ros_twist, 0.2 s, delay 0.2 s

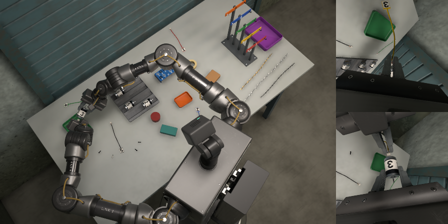R 703 36 230, 43 52 -74, 76 23 61, 35. L 694 106 214, 65 -26 -71, 76 23 61, 7. Base. Camera -69 370 1819, 25 -32 -92, -83 -56 -3

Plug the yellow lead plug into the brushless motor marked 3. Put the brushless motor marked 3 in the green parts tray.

right_twist: {linear: {x: 0.000, y: 0.000, z: 0.000}, angular: {x: 0.00, y: 0.00, z: 0.00}}
right_gripper: {position: 0.000}
left_twist: {linear: {x: -0.004, y: -0.008, z: 0.008}, angular: {x: 0.13, y: -0.05, z: 0.13}}
left_gripper: {position: 0.000}
cmd_vel: {linear: {x: 0.000, y: 0.000}, angular: {z: 0.00}}
